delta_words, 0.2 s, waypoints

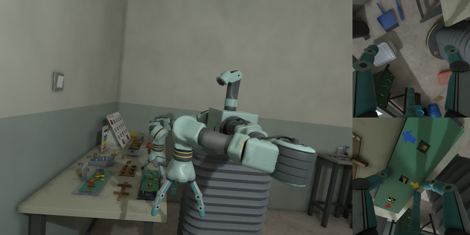R -65 439 994, 0 100 0, 100 0 7, 63, tips 0 -56 146, 16 26 143, -17 26 143. L 40 338 586, 0 100 0, -14 0 99, 142, tips 0 82 147, 71 -41 147, -71 -41 147. Base. Camera 488, 1 11 99, 99 -11 0

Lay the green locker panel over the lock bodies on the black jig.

R right 1 down 4 away 1 tipaway 0 close 15t500543489i484474487m516474488 L right 0 B500500500
